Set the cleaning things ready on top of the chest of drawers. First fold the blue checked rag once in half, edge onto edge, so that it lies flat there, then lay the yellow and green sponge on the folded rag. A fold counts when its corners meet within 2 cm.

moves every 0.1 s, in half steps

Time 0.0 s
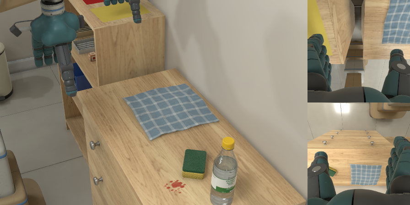C535 R436664520500600500457500590156t500404681i543593684m514593684r486593684l457593684e392586451 L475664637500600501544501410156t500597680i543407683m514407683r486407683l457407683e391604640

R494494497 L486496502
R494496497 L486494502
R494502497e500528498
R494510499e502534498 L486494502500500498500e502500498
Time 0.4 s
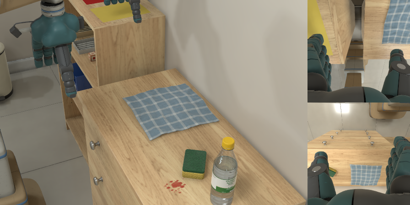C535 R436665520500600500457500590156t500404681i543593684m514593684r486593684l457593684e392586451 L475663637500600501544501410156t500597680i543407683m514407683r486407683l457407683e391603640

R496514498e502538500 L486496500e502508498
R496520498e502542500 Le504504498
R496524496e500548500 Le506496497
R494530497e500552498 Le506498497
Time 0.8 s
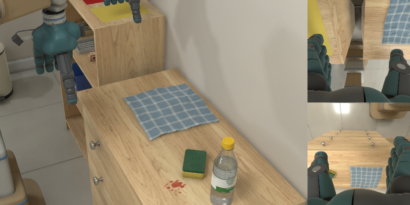C535 R436671520500600500457500590156t500404681i543593684m514593684r486593684l457593684e392592451 L475664637501600501544501410156t500597680i543407683m514407683r486407683l457407683e391608640

R494532497e500554500 Le506498497
R494534499e502558500 Le504498498
R496534498e502556500 Le504496498
R496534496e502550500 Le506494495
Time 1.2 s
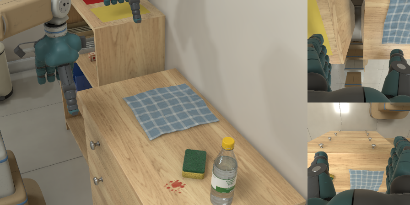C535 R436680520500600500457500590156t500404681i543593684m514593684r486593684l457593684e392600451 L475664637501600501544501410156t500597680i543407683m514407683r486407683l457407683e392612640

R494532497e500546500 L488496503e503490494
R494530497e500546500 Le503488494
R494526497e502544500 Le503488492
R496520496e502538500 L486500500e501488492
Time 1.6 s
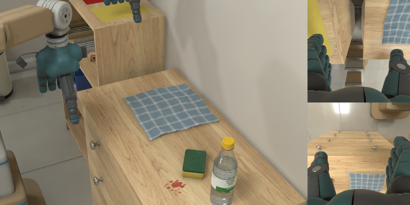C535 R436688520500600500457500590156t500404681i543593684m514593684r486593684l457593684e393607451 L475663637501600501544501410156t500597680i543407683m514407683r486407683l457407683e392614640

R496514496e500534500 Le503488492
R494510497e500528498
Re500522500
hold
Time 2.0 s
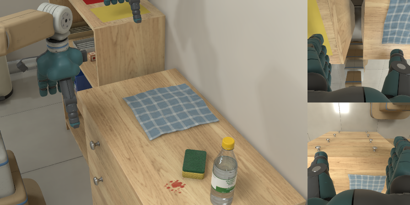C535 R436690520500600499457500590156t500404681i543593684m514593684r486593684l457593684e393609451 L475664637501600501544501410156t500597680i543407683m514407683r486407683l457407683e392615640

hold
hold
R496498496502500500500
R496506498509504507500t500506500i500494500m500494500r500494500l500494500
R496514500518508514500t500511500i500489500m500489500r500489500l500489500
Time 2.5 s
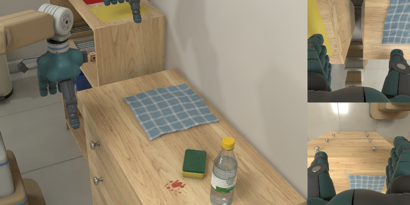C535 R436691520499600501457499590156t500404681i543593684m514593684r486593684l457593684e392608451 L475664637501600501544500410156t500597680i543407683m514407683r486407683l457407683e392615640

R508520503532514517500t500511500i500489500m500489500r500489500l500489500
R525520509542522513500t500510499i500489500m500489500r500489500l500489500
R549512521550528500500t500509499i500489500m500489500r500489500l500489500
R568502529553532490500t500510499i500489499m500489499r500489499l500489499
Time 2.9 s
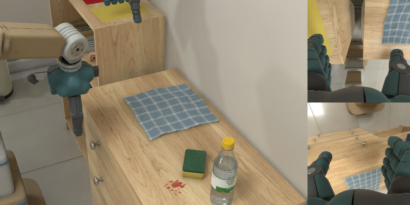C535 R442696525492594533473466590133t500418681i543577684m514577684r486577684l457577684e391599452 L475664637501600501544501410156t500597680i543407683m514407683r486407683l457407683e392615640

R580488533552536478500t500510499i500490499m500490499r500490499l500490499
R581478537549536470500t500510500i500489500m500489500r500489500l500489500
R574468532541536469500t500511500i500488500m500488500r500488500l500488500
R561462523535534472500t500511500i500488500m500488500r500488500l500488500e496502496
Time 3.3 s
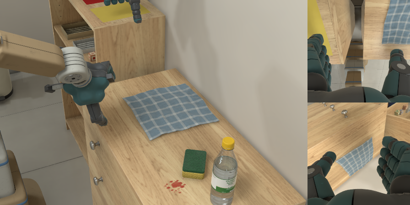C535 R462694533520576562486439578109t500429681i543564684m514564684r486564684l457564684e389599452 L475664637501600501544501410156t500597680i543407683m514407683r486407683l457407683e392615641

R552464514529534473500t500511500i500488500m500488500r500488500l500488500
R540468512522530477500t500511500i500488500m500488500r500488500l500488500
R519472506515520486500t500511500i500488500m500488500r500488500l500488500
R506478501509514491500t500511500i500488500m500488500r500488500l500488500
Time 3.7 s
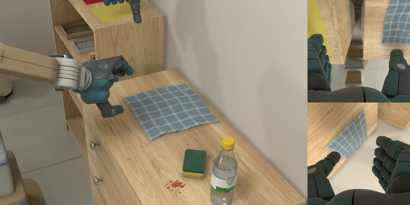C535 R472689536542561567492429570086t500439681i543551684m514551684r486551684l457551684e387603450 L475664637501600501544501410156t500597680i543407683m514407683r486407683l457407683e392615640

R500482500505510493500t500511500i500490500m500490500r500490500l500490500
R498482498506510495500t500511500i500495500m500495500r500495500l500495500
R500482496506510495500t500512500i500496500m500496500r500496500l500496500e496506496
R502482496505510493500t500502500e498506498
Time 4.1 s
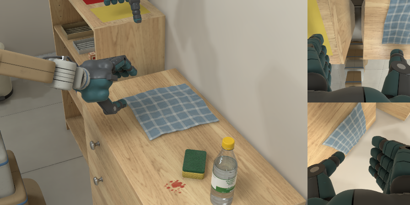C535 R475687536551556565495426567063t500451681i543541684m514541684r486541684l457541684e387604449 L475664637501600501544501410156t500597680i543407683m514407683r486407683l457407683e392615641

R502484496506508495500t500509498i500494499m500494499r500494499l500494499e496510496
R499486494504508496500t500504500i500499500m500499500r500499500l500499500
R499486494504510496500t500506499i500498500m500498500r500498500l500498500
R500482498506510495500t500502500i500502500m500502500r500502500l500502500
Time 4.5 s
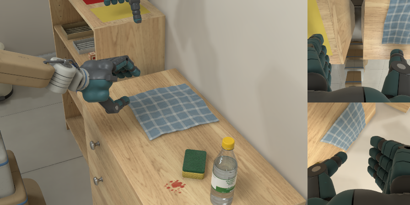C535 R478686536557552563497424565055t500457680i543537683m514537683r486537683l457537683e385608448 L475664637501600501544501410156t500597680i543407683m514407683r486407683l457407683e392615640

R500478498505512493500e493514495
R500480496505512493500
R505476493509526495500
R513476487514548496500
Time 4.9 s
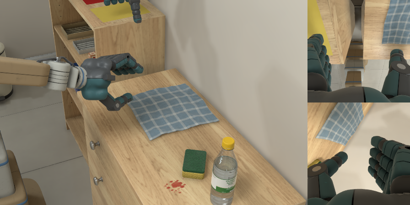C535 R481683536567547558502421561055t500458680i543539683m514539683r486539683l457539683e384611447 L475664637501600501544501410156t500597680i543407683m514407683r486407683l457407683e392615641

R509482491514554502500
R495500509510544515500
R487512526505534524500
R488516538503528526500
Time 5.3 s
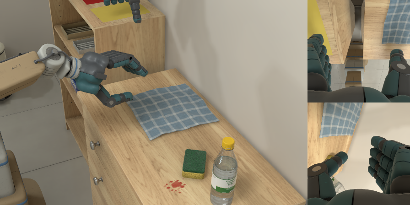C535 R482684536579550535530419550055t500458680i543539683m514539683r486539683l457539683e380640447 L475664636501600501544501410156t500597680i543407683m514407683r486407683l457407683e392615640

R516518551503520530500
R545522563502512536500
R570530567500508538500
R585536561498508536500
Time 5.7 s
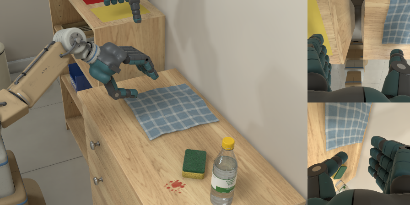C535 R491690549567569527555429544055t500458680i543539683m514539683r486539683l457539683e394674473 L475664637501600501544500410156t500597680i543407683m514407683r486407683l457407683e392615640

R590544550498510536500
R587554540494512539500
R572562534490514539500
R554566532488514540500
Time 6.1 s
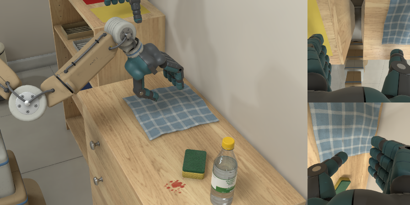C535 R509703559544587521577451541055t500458680i543539683m514539683r486539683l457539683e414678506 L475664637501600501544501410156t500597680i543407683m514407683r486407683l457407683e392616640

R533566528486512540500
R511564527482510540500
R491558523482508538500
R478544519483504530500
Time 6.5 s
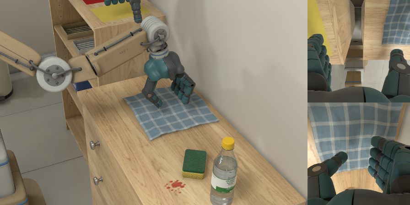C535 R513718567515598509590483540055t500458680i543539683m514539683r486539683l457539683e426668530 L475664637501600501544500410156t500597680i543407683m514407683r486407683l457407683e392616640

R473530511485502524500
R473518509488502517500
R478510504491502511500
R486502502496500504500
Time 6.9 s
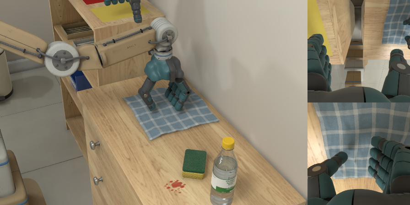C535 R508724569499600500592500540055t500458680i543539683m514539683r486539683l457539683e429663539 L475664637501600501544501410156t500597680i543407683m514407683r486407683l457407683e392616640

R494496499
R496496498500500500500
hold
hold
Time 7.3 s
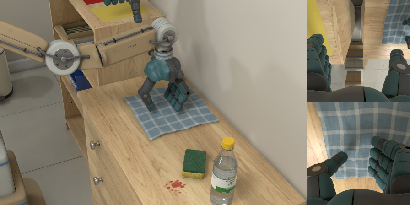C535 R508724569499600500592501540055t500458680i543539683m514539683r486539683l457539683e429663540 L475664637501600501544501410156t500597680i543407683m514407683r486407683l457407683e392616640

R494496499
R492500499
R490504499
R490504499
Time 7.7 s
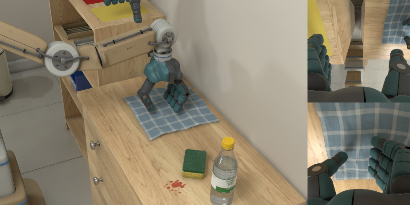C535 R507725569499600500592501540055t500458680i543539683m514539683r486539683l457539683e429664539 L475664637501600501544501410156t500597680i543407683m514407683r486407683l457407683e392616640

R492504499
R492506499
R490506499
R490506499
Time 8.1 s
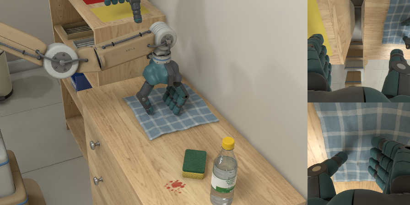C535 R506727569499600500592501540055t500458680i543539683m514539683r486539683l457539683e428665539 L475664637501600501544501410156t500597680i543407683m514407683r486407683l457407683e392616640

R490504499498502500500
R490504499
R490504499
R492506499
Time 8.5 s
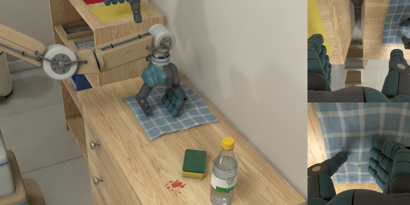C535 R505729568498600499592502539055t500458680i543539683m514539683r486539683l457539683e427666539 L475664637501600501544500410156t500597680i543407683m514407683r486407683l457407683e392616640

R494504499
R494494499
L486498500
hold
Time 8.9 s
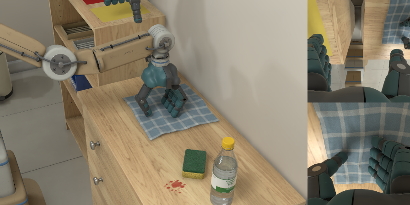C535 R505730568499600499592502539055t500458680i543539683m514539683r486539683l457539683e427667539 L475664637501600501544501410156t500597680i543407683m514407683r486407683l457407683e392616640

hold
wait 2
R494496501
R481498494
R462500486500498498500
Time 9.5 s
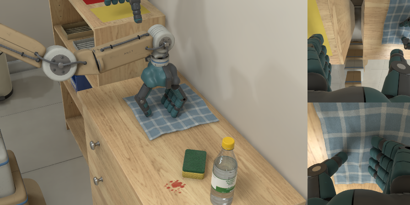C535 R504730568499600499592502539055t500458680i543539683m514539683r486539683l457539683e426668538 L475664637501600501544500410156t500597680i543407683m514407683r486407683l457407683e392615640

R449500478
R443502474502498500500
R443502474
R443502474 L484498502
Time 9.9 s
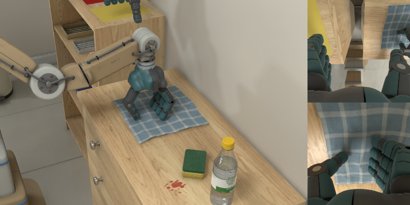C535 R493730563500600500591500541054t500459680i543539683m514539683r486539683l457539683e418679528 L475663636500600501544500410156t500597680i543407683m514407683r486407683l457407683e392615640

R443504476t500499501
R441502476500500502500
R441502474500498502500
R443502472t500498501
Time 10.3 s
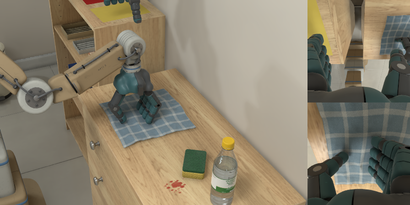C535 R481730558500600500591500541053t500460680i543539683m514539683r486539683l457539683e410685520 L475664637500600501544500410156t500597680i543407683m514407683r486407683l457407683e392616640

R443502474502498500500t500497501
R445502476
R453504479
R464504484t500496501
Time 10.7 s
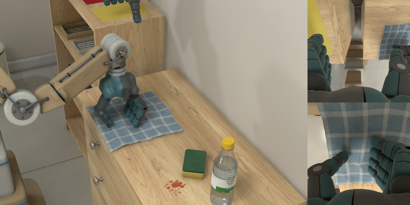C535 R471729553501600500591499542053t500460680i543539683m514539683r486539683l457539683e402690512 L475664636500600501544500410156t500597680i543407683m514407683r486407683l457407683e392616640

R477504491
hold
R494502499t500496501
Rt500495501
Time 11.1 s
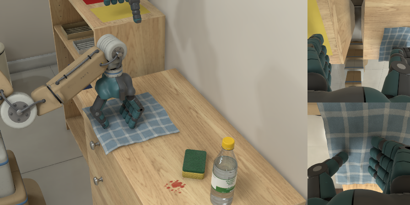C535 R469730552500600500591500542054t500459680i543539683m514539683r486539683l457539683e401690511 L475664637501600501544500410156t500597680i543407683m514407683r486407683l457407683e392616640

hold
R490502497
R485502496
R487502495
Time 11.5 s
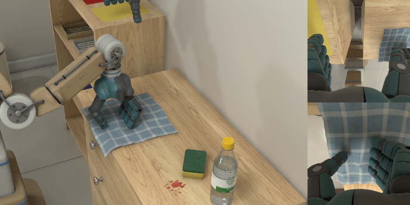C535 R467729552500600500591500542055t500458681i543539683m514539683r486539683l457539683e400691510 L475664637501600501544501410156t500597680i543407683m514407683r486407683l457407683e392616640

R492502497
hold
hold
R492480497506500497500
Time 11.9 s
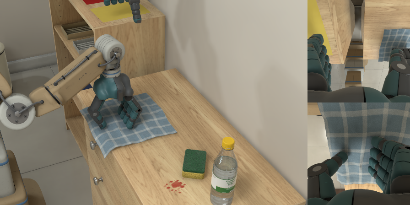C535 R467729551500600501591500542056t500457681i543539683m514539683r486539683l457539683e400691510 L475664637501600501544500410156t500597680i543407683m514407683r486407683l457407683e392616640

R487460493509500493500t500497500
R481458490512500483500t500500499
R473472489515500474500t500502499
R466482486517500468500
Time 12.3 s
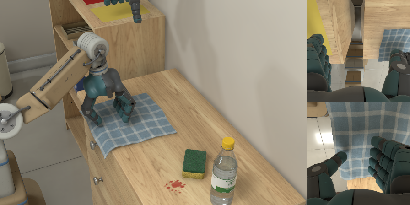C535 R463722549515598510589482542057t500456680i543539683m514539683r486539683l457539683e395690498 L475664636500600501544501410156t500597680i543407683m514407683r486407683l457407683e392616640

R464486484515500468500t500502500
R462488486515502468500 L488498501
R462490486514502466500
R462492484514500466500
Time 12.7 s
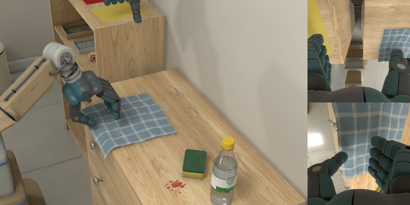C535 R456720546539590520581456538055t500458680i543539683m514539683r486539683l457539683e376689480 L475663636500600501544501410156t500597680i543407683m514407683r486407683l457407683e392614640

R462492484515500468500
R466496486515500468500
R468502487515500468500
R471518489511500473500
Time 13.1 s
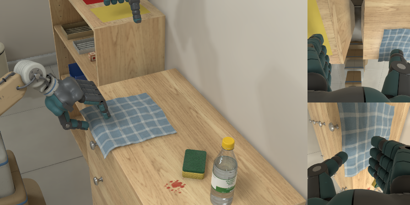C535 R449721543559576529568434532055t500458680i543539683m514539683r486539683l457539683e353686469 L475664636500600501544500410156t500597680i543407683m514407683r486407683l457407683e392614640

R473536489508500479500
R483558494
R498570500
R519556510500502500500
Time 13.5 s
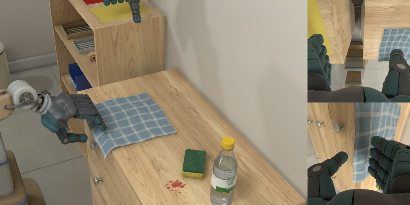C535 R447734542564571531564429531055t500458680i543539683m514539683r486539683l457539683e335691477 L474664637501600501544500410156t500597680i543407683m514407683r486407683l457407683e392614640

R532528518
R532508518500500500500
R524500513
R511496507
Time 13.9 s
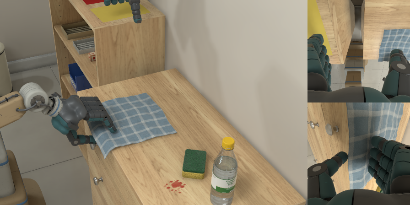C535 R454737545564571531564429530055t500458680i543539683m514539683r486539683l457539683e339695483 L475664636501600501544500410156t500597680i543407683m514407683r486407683l457407683e392614640

hold
hold
hold
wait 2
R496496502
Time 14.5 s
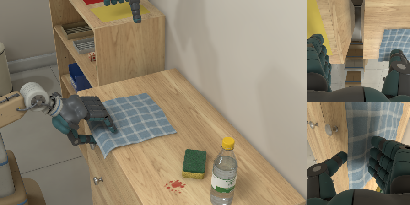C535 R454737546564571531564429530055t500458680i543539683m514539683r486539683l457539683e340696484 L475664636501600501544500410156t500597680i543407683m514407683r486407683l457407683e392614640

R496494502
R496494502
hold
hold
hold
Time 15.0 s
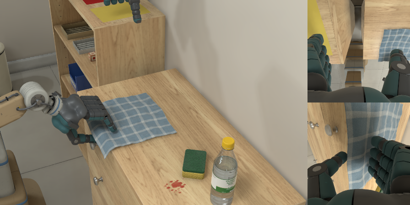C535 R454736546564571531564429530055t500458680i543539683m514539683r486539683l457539683e340696484 L475664636501600501544500410156t500597680i543407683m514407683r486407683l457407683e392614640

R498492496t500505500i500496500m500496500r500496500l500496500
R497486492
R497484492t500505500i500496500m500496500r500496500l500496500
R497484492t500505500i500496500m500496500r500496500l500496500 L490498501
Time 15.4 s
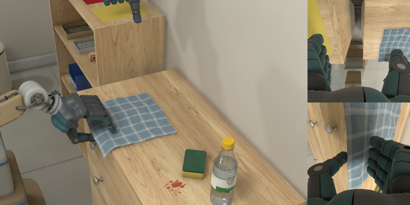C535 R454734545564571531564429530048t500462680i543535683m514535683r486535683l457535683e341694481 L475664636501600501544500410156t500597680i543407683m514407683r486407683l457407683e392614640

R496482496t500505500i500496500m500496500r500496500l500496500
R494482499t500505500i500496500m500496500r500496500l500496500
R494482499t500505500i500496500m500496500r500496500l500496500 L488496501500500498500
R494484499t500505500i500496500m500496500r500496500l500496500
